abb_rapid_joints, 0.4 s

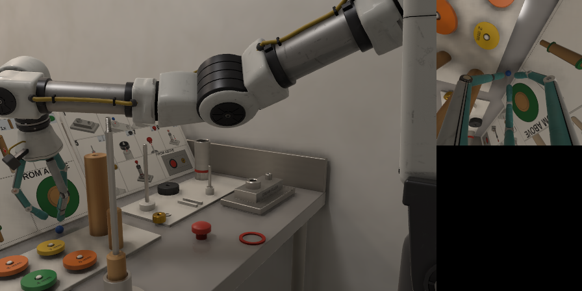R joints 60 -4 -54 48 28 -95 44, 733 -50 52, 15 -21 -97, 98 -7 16, 27, tips 0 -20 199, 17 10 199, -17 10 199. Torso joints 459. Base. Camera 1 391 371, 56 -80 -22, -82 -57 0
MoveAbsJ [59.7,-3.6,-54.3,48.3,27.9,-94.6,44.2], vmax, fine, tool0;
g_MoveTo 27.0;
Set_thumb [0.0,-20.1,198.8];
Set_index [17.1,9.9,198.6];
Set_middle [-17.1,10.0,198.6];
Set_torso [459.3];
Set_base [0.0,0.0,0.0];

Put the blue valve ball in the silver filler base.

MoveAbsJ [58.9,-4.2,-55.3,43.8,27.7,-90.0,43.3], vmax, fine, tool0;
g_MoveTo 25.9;
Set_thumb [0.0,-20.4,199.3];
Set_index [17.3,9.7,198.9];
Set_middle [-17.3,9.8,198.9];
